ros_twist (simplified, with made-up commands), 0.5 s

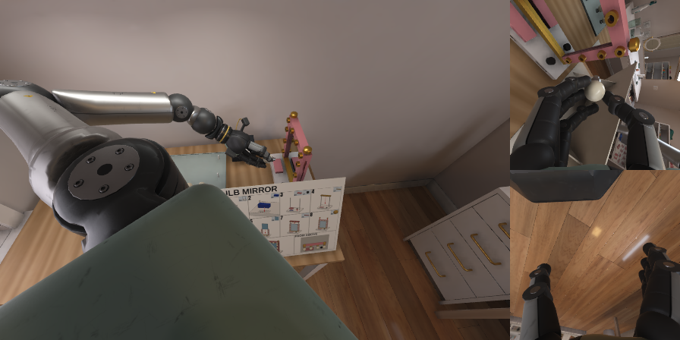R 92 -351 411, 0 -12 -99, 100 4 -1, 126, tips 0 -79 143, 23 77 145, 0 78 144, -23 78 145. L 412 359 1017, 50 -66 -56, 6 -62 78, 22, tips 0 19 144, 23 -15 147, 0 -21 147, -23 1 143. Base. Head 49 53. Camera 100 57 1527, 40 45 -80, 75 -66 0

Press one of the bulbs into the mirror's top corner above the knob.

right_twist: {linear: {x: 0.001, y: 0.000, z: 0.000}, angular: {x: 0.00, y: 0.00, z: 0.00}}
right_gripper: {position: 0.126}
right_thumb: {thumb_x: 0.000, thumb_y: 0.000, thumb_z: 0.000}
right_index: {index_x: 0.000, index_y: 0.000, index_z: 0.000}
right_middle: {middle_x: 0.000, middle_y: 0.000, middle_z: 0.000}
right_ring: {ring_x: 0.000, ring_y: 0.000, ring_z: 0.000}
left_twist: {linear: {x: 0.076, y: -0.056, z: 0.011}, angular: {x: -0.31, y: -0.52, z: -0.16}}
left_gripper: {position: 0.007}
left_thumb: {thumb_x: 0.000, thumb_y: 0.000, thumb_z: 0.000}
left_index: {index_x: 0.000, index_y: 0.000, index_z: 0.000}
left_middle: {middle_x: 0.000, middle_y: 0.000, middle_z: 0.000}
left_ring: {ring_x: 0.000, ring_y: 0.000, ring_z: 0.000}
cmd_vel: {linear: {x: 0.000, y: 0.000}, angular: {z: 0.000}}
head: {pan: 0.00, tilt: 0.00}
